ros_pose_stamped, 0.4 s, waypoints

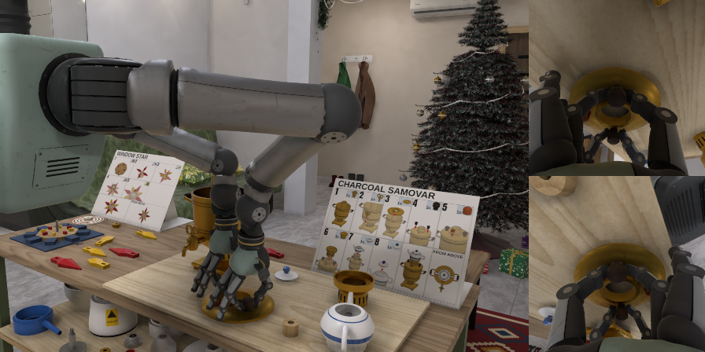R 429 -242 46, 5 8 -100, -87 49 -1, 17, tips 0 -19 144, 23 79 145, 0 16 146, -23 86 142. L 485 -141 45, -6 -9 -99, 86 -50 0, 18, tips 0 19 144, 23 -84 143, 0 -16 146, -23 -84 143. Base. Camera -381 -818 536, 82 54 -19, 55 -83 1
right_pose: {position: {x: 0.4291, y: -0.2424, z: 0.0456}, orientation: {x: -0.503, y: 0.863, z: 0.020, w: 0.040}}
right_gripper: {position: 0.0171}
right_thumb: {thumb_x: 0.0000, thumb_y: -0.0188, thumb_z: 0.1440}
right_index: {index_x: 0.0230, index_y: 0.0791, index_z: 0.1446}
right_middle: {middle_x: 0.0000, middle_y: 0.0160, middle_z: 0.1458}
right_ring: {ring_x: -0.0230, ring_y: 0.0858, ring_z: 0.1417}
left_pose: {position: {x: 0.4852, y: -0.1414, z: 0.0451}, orientation: {x: 0.866, y: 0.498, z: -0.047, w: 0.025}}
left_gripper: {position: 0.0175}
left_thumb: {thumb_x: 0.0000, thumb_y: 0.0189, thumb_z: 0.1441}
left_index: {index_x: 0.0230, index_y: -0.0842, index_z: 0.1426}
left_middle: {middle_x: 0.0000, middle_y: -0.0163, middle_z: 0.1460}
left_ring: {ring_x: -0.0230, ring_y: -0.0842, ring_z: 0.1426}
base: {forward: 0.0000, left: 0.0000, turn_left: 0.000}

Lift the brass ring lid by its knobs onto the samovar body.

right_pose: {position: {x: 0.4208, y: -0.2432, z: 0.0591}, orientation: {x: -0.505, y: 0.862, z: 0.021, w: 0.040}}
right_gripper: {position: 0.0026}
right_thumb: {thumb_x: 0.0000, thumb_y: -0.0063, thumb_z: 0.1393}
right_index: {index_x: 0.0230, index_y: 0.0783, index_z: 0.1445}
right_middle: {middle_x: 0.0000, middle_y: -0.0047, middle_z: 0.1371}
right_ring: {ring_x: -0.0230, ring_y: 0.0787, ring_z: 0.1452}
left_pose: {position: {x: 0.4764, y: -0.1422, z: 0.0587}, orientation: {x: 0.865, y: 0.500, z: -0.046, w: 0.025}}
left_gripper: {position: 0.0030}
left_thumb: {thumb_x: 0.0000, thumb_y: 0.0058, thumb_z: 0.1389}
left_index: {index_x: 0.0230, index_y: -0.0835, index_z: 0.1430}
left_middle: {middle_x: 0.0000, middle_y: 0.0038, middle_z: 0.1372}
left_ring: {ring_x: -0.0230, ring_y: -0.0835, ring_z: 0.1430}
base: {forward: 0.0000, left: -0.0001, turn_left: 0.000}
